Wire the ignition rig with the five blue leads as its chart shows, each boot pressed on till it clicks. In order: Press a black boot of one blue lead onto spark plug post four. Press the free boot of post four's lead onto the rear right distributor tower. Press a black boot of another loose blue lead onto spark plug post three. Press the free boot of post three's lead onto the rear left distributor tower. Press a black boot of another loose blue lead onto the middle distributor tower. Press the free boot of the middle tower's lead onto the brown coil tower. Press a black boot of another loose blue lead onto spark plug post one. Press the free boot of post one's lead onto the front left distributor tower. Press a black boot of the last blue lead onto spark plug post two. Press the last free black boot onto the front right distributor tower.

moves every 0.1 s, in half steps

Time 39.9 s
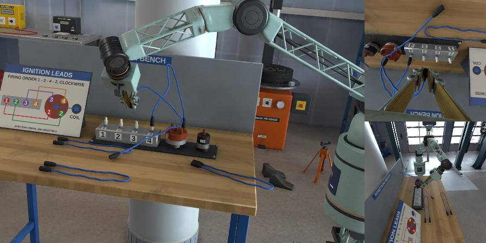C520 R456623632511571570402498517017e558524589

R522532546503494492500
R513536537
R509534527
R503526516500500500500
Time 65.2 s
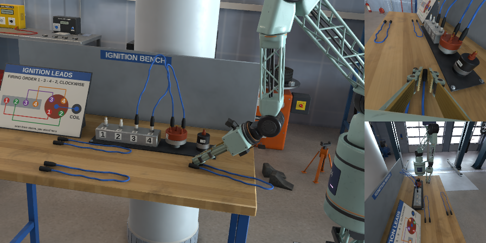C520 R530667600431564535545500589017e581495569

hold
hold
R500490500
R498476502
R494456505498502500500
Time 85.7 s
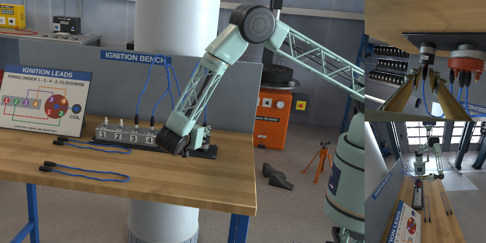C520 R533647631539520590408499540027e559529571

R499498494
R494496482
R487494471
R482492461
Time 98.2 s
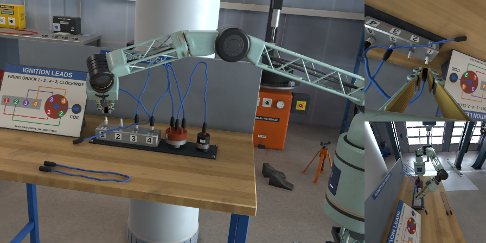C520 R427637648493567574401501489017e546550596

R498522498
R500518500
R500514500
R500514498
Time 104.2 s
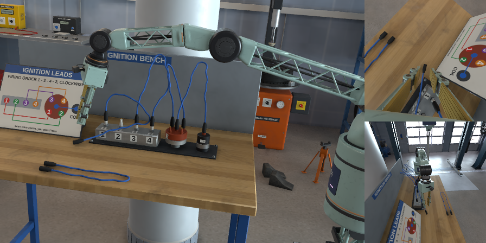C520 R404642630473596502470490595034e545555620

R489536507478522504500
R488540505484518503500
R488540505490510503500
R490534505494504503500
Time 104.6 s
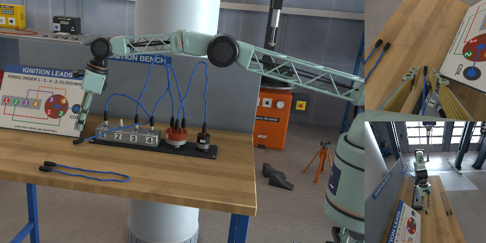C520 R402649631471596496481499598034e544560624

R492526505
R494514503
hold
hold
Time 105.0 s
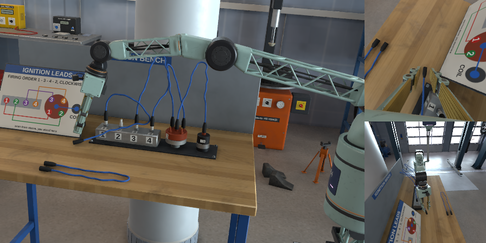C520 R401653632471596495482500598034e543564625

hold
hold
hold
R496510498
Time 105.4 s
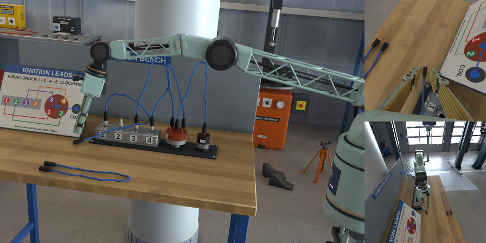C520 R401653632471595495482500598034e543564625

R492522499
R488540497498498502500
R490548499
R494542501
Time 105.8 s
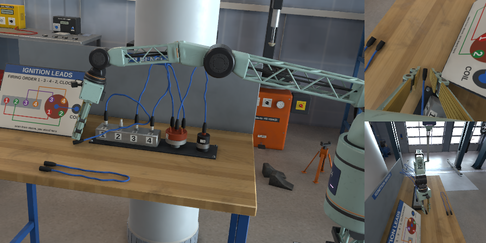C520 R399660631470595494481500598034e541571625

R498536500500500502500
R502522500
R504514500
hold
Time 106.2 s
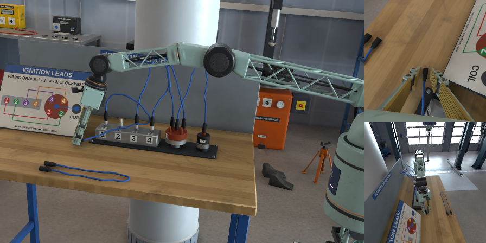C520 R399666631469595494481500598034e542571625

hold
R500500500
R500502500500500500466
hold
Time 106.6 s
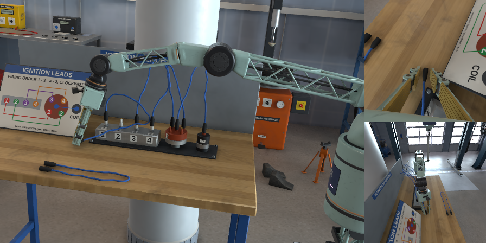C520 R399666631469595494481500598034e542570625

hold
hold
hold
hold
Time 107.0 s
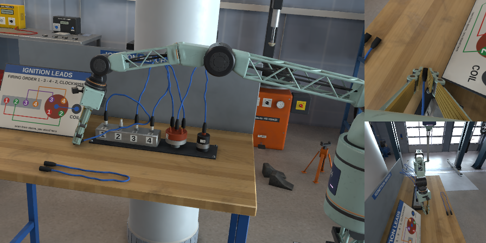C520 R399666631469595494481500598017e542570625

hold
hold
R502488500
R502474500
R508454499500498500500
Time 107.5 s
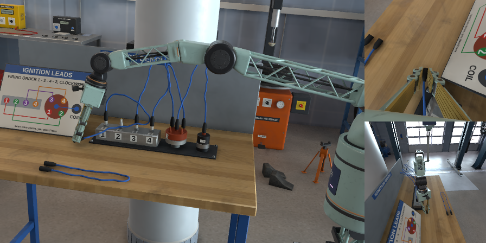C520 R400663631469595494481500598017e542568625

R516444499502496498500
R532428495509490493500
R541422492517484488500
R547428492523480484500
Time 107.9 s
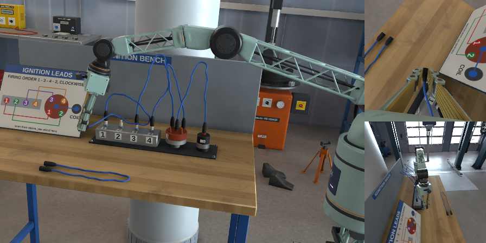C520 R406648630472596498471493596017e546552623

R546442494526476482500
R546456494528476479500
R545458492528478479500
R547456492528478477500
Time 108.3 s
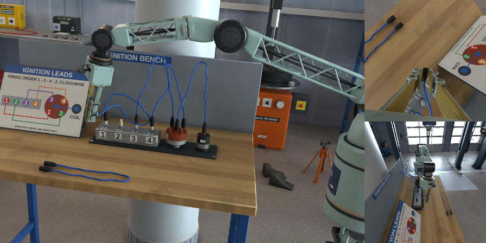C520 R414639629481598511456482588017e547545616

R548458494528478477500
R548458494530480475500
R550456493530482475500
R551458491530482475500
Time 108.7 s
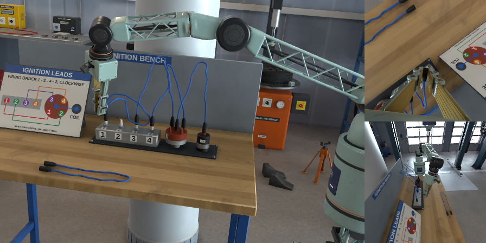C520 R425628627494595529437474573017e548542607

R552458493530484475500
R551458491530484473500
R552460493531486471500
R555462491531488471500
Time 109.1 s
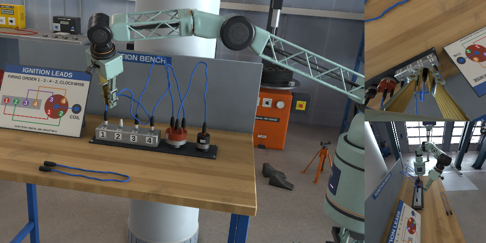C520 R436619626504588547424472559017e550539598

R557466491529490469500
R557474491529490469500
R556478493529492467500
R560480493529494467500
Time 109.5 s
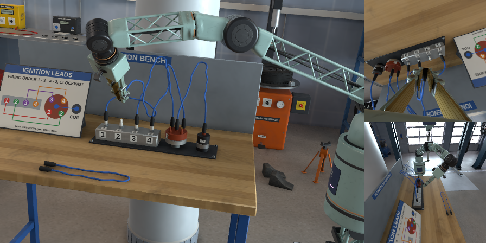C520 R448613624516576563415478547017e551540589

R562486492527496465500
R568492492525496466500
R574498491523496464500
R585506490517498468500
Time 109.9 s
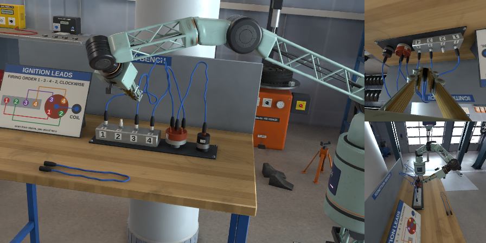C520 R462612622528559576409492540017e552539581

R593514489512500473500
R598524493505502484500
R598536499
R591546510
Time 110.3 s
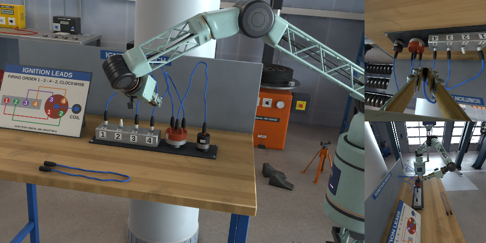C520 R480617621532551580408498538017e559525578

R578554521
R557556527
R539550529
R524542526
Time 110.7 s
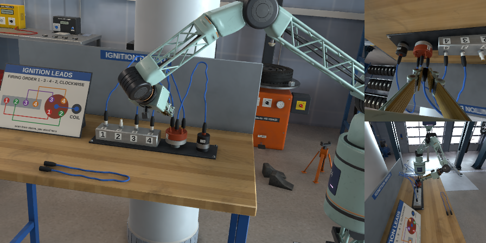C520 R494629627533553578408499540017e562518581

R516534525
R510526519
R505518514
R503510506
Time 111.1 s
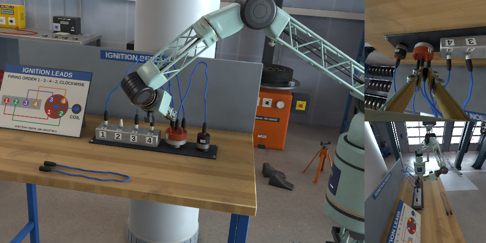C520 R496634631534553578409499540017e561519583

hold
hold
hold
hold
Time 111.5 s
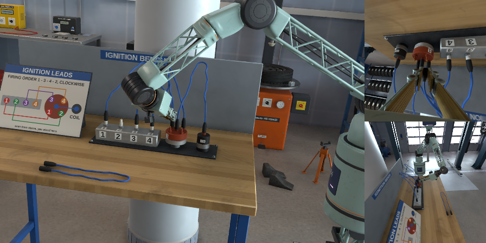C520 R496634631534554577408499540017e561519583

hold
hold
hold
hold
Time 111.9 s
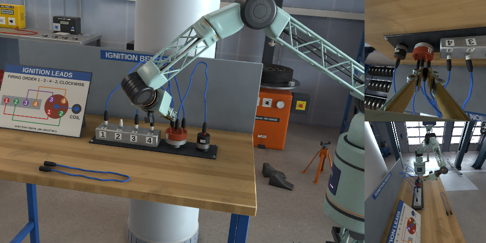C520 R496634631534554577408499540017e561519583

hold
hold
R500510502
R498520502
R498526500502500498500
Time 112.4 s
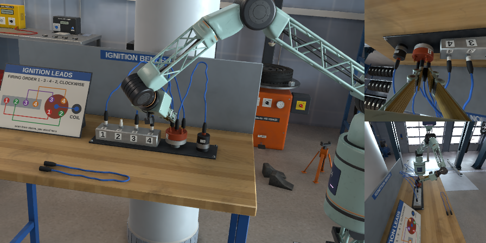C520 R496635631534554577409499540017e561520583

R498526498
R498524500
R500518500
R500514500
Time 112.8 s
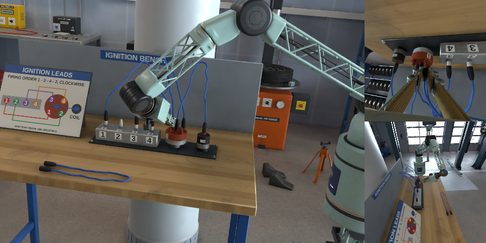C520 R496641631535552578409500541017e558524583

R500514500
R500518500
R500518500
R500522500
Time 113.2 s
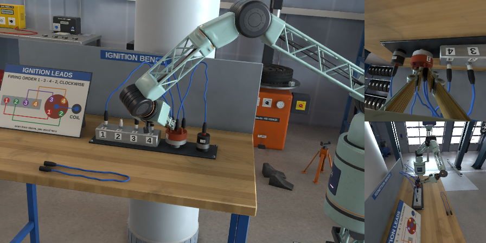C520 R496644631534553578409500540017e558526582

R500524502
R500522500
R500524502
hold
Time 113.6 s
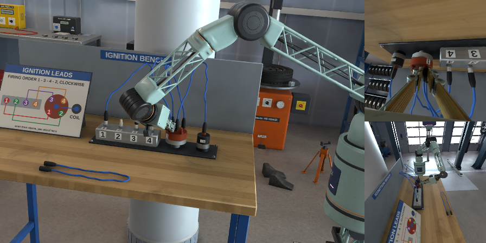C520 R496646631534552578409500540017e557528582

hold
hold
R500512502
R500506502
R500502502
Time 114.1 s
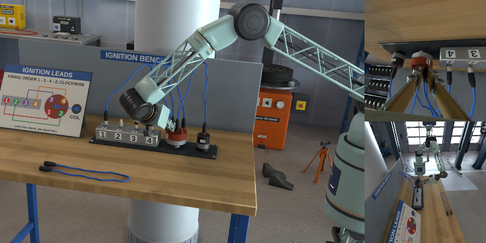C520 R496646631534552578409500540017e557528582

R500498502
hold
R500498500
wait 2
R500498500500500500510
R500498500500500500507
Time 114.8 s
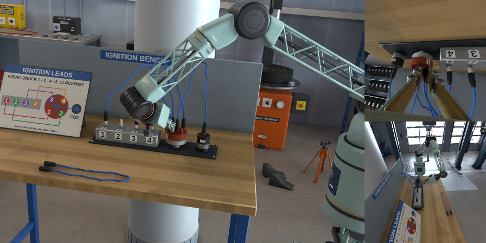C520 R496646631534553578409500540017e557527582

hold
hold
R500500500
hold
R498498496
